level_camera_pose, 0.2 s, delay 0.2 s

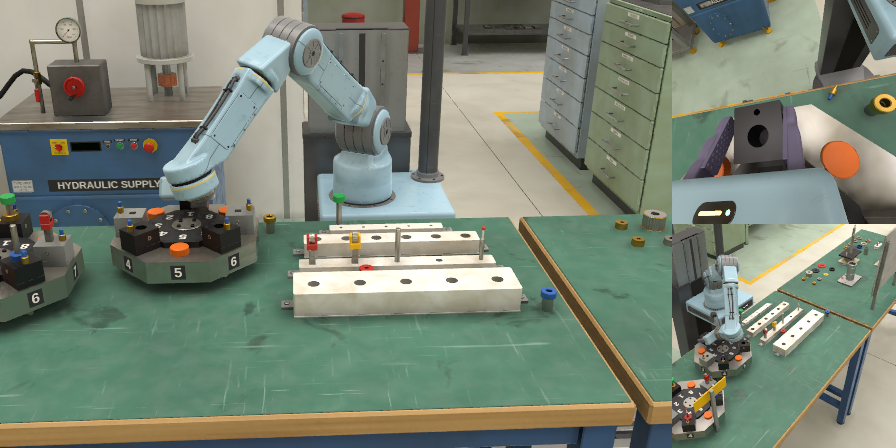R -271 559 1431, -4 52 85, 100 1 5, 57. Base. Camera 655, 0 40 92, 100 0 0
R432640608496552585600501505057 B500500500

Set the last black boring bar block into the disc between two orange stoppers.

R433640607
